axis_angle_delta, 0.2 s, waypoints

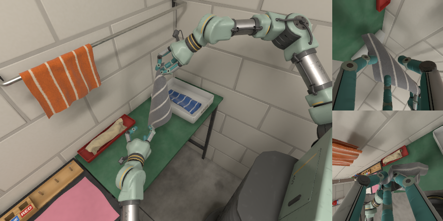R 661 -107 1233, 63 39 -67, -57 -35 -74, 0, tips 0 -9 147, 3 4 146, -6 3 148. L 636 58 1018, 56 -80 -23, 80 45 39, 53, tips 0 34 147, 29 -16 146, -30 -18 147. Base. Camera 260 355 1625, 44 -54 -72, -79 -61 -3

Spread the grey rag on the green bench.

right position: 0.4 0.1 0.6; rotation: -0.05 -0.07 -1.00 5.5; gripper: 5.0; thumb: 0.0 3.4 -2.5; index: -3.4 -2.2 -3.8; middle: 4.0 -2.2 -4.1
left position: -0.3 -0.2 -0.2; rotation: 0.65 -0.53 0.55 7.2; gripper: 5.1; thumb: 0.0 0.0 0.0; index: 0.0 -0.1 0.1; middle: 0.1 0.1 0.1
base: 0.0 0.0 0.0
